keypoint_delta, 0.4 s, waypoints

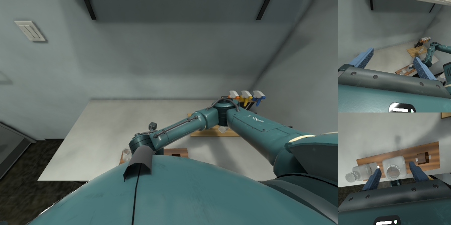R -77 501 195, -2 95 32, 100 0 5, 78. L -452 36 153, 49 42 76, 83 1 -55, 110. Base. Head -11 50. Camera 655, 0 76 65, 100 0 0

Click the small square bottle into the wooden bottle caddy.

R550429506505501501496500500 L501499500 B500500500
